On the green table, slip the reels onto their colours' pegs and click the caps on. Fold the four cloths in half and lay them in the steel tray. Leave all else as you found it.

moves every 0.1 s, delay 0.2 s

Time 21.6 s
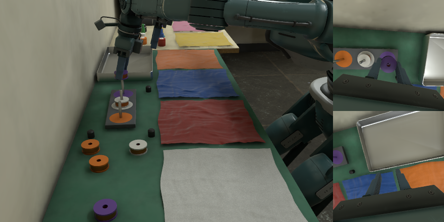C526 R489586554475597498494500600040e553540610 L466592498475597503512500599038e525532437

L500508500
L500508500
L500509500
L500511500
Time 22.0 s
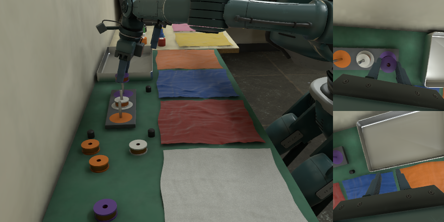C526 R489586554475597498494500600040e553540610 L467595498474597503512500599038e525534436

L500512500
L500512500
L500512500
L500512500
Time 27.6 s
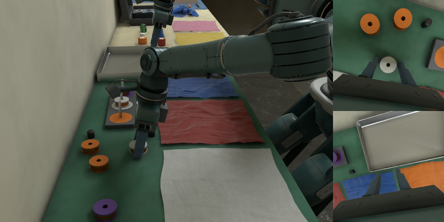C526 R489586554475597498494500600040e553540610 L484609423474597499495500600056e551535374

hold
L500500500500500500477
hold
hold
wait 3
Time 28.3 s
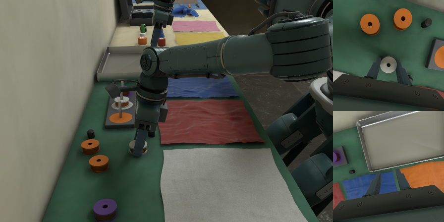C526 R489586554475597498494500600040e553540610 L484609423474597499495500600040e551535374

hold
L500500500500500500490
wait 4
L500497501
L499494502
L499488504
L498483505
L498477508
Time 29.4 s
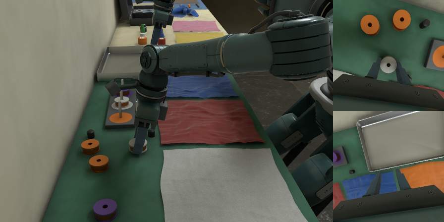C526 R489586554475597498494500600040e553540610 L484606423474597499495500600040e551535374

L497472510
L496468513
L495467516
L493473523500501500500
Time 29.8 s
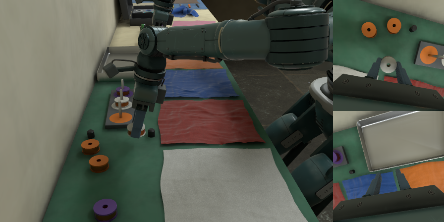C526 R489586554475597498494500600040e553540610 L483594428474597499495500600040e550530376

L491480530
L490491537500502500500
L489497541e478494530
L488500543500502500500
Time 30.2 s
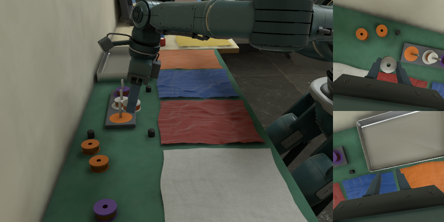C526 R489586554475597498494500600040e553540610 L479587439474597499497500600040e543527384

L488499543500502500500
L488500542500503500500
L489500541
L490500537500502501500
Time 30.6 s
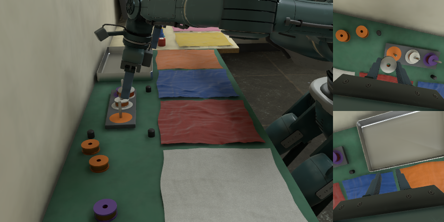C526 R489586554475597498494500600040e553540610 L474587457475597500500500600040e534526398

L490500534500502501500
L491500530
L493501526500501500500
L495502521501501500500
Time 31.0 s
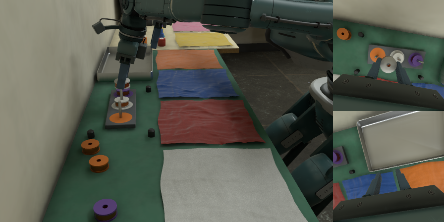C526 R489586554475597498494500600040e553540610 L470587471474597500502501600040e529527411

L496505515501501500500
L497508507
L499509503
L500508500
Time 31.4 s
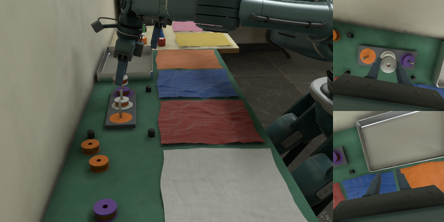C526 R489586554475597498494500600040e553540610 L468589478475597501504500600040e527529418

L500505500
hold
L500501500
hold
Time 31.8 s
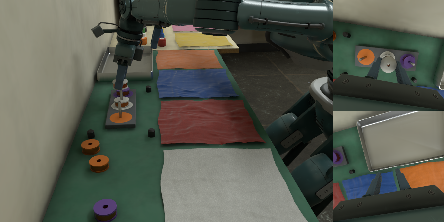C526 R489586554475597498494500600040e553540610 L468591478474597501504500600040e527530418

hold
L500501500
L501503500
L501506499
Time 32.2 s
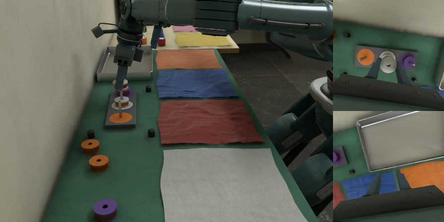C526 R489586554475597498494500600040e553540610 L468592478474597501504500600040e527530418

L500507499
L500508500
L500509500
L500511500
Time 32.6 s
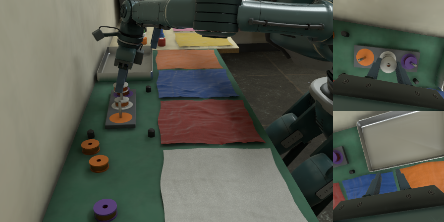C526 R489586554475597498494500600040e553540610 L468595478474597501503500600040e527531418

L500512500
L500511500
L500509500
L500505500
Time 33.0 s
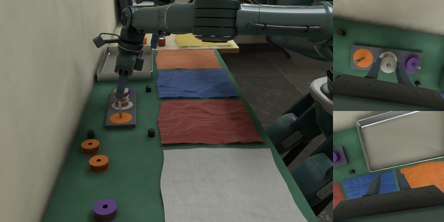C526 R489586554475597498494500600040e553540610 L468599478474597501503500600040e526534418

hold
hold
L500500500499501500516
hold
L500500500500500500500
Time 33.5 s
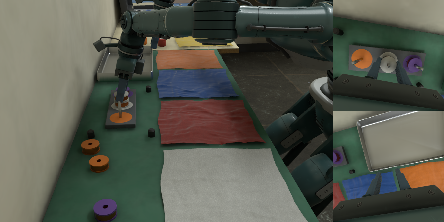C526 R489586554475597498494500600040e553540610 L468600478474597501504500600040e526534418

hold
hold
hold
L500497500
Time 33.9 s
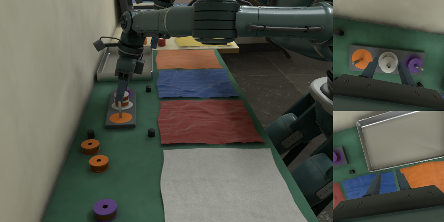C526 R489586554475597498494500600040e553540610 L468600478474597501504500600056e526534418

L500493500
L500486501
L500481500
L500476497
L500475491
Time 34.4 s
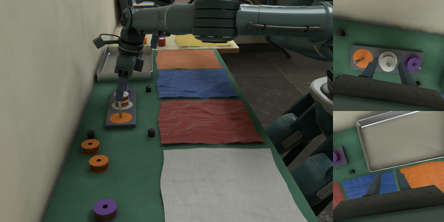C526 R489586554475597498494500600040e553540610 L468597478475597501504500600056e527532418

L501480479500499500500
L501488467500498500500e508489474
L502495458500497500500
L502498454
